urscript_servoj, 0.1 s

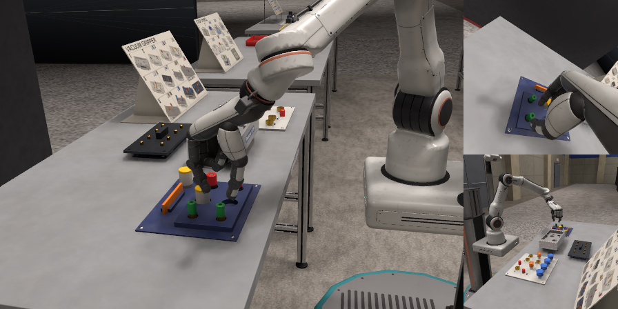R joints -56 15 98 -61 73 72, 484 415 78, 0 -1 -100, 95 -31 0, 21, tips 21 37 177, 21 96 178, 9 62 105, -14 57 94, -30 56 84. Torso joints 374. Base. Camera 251 1203 468, 23 -90 -37, -97 -23 -4
servoj([-0.9837, 0.2672, 1.7107, -1.0713, 1.2822, 1.2538])
rq_move(216)
set_thumb([0.021, 0.037, 0.177])
set_index([0.021, 0.096, 0.178])
set_middle([0.009, 0.062, 0.105])
set_ring([-0.014, 0.057, 0.094])
set_little([-0.030, 0.056, 0.084])
set_torso([0.374])
set_base([0.000, 0.000, 0.0000])

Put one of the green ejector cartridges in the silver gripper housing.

servoj([-0.9874, 0.2734, 1.7175, -1.0724, 1.2737, 1.2689])
rq_move(215)
set_middle([0.009, 0.061, 0.105])
set_little([-0.030, 0.056, 0.085])
set_base([0.000, 0.000, -0.0001])
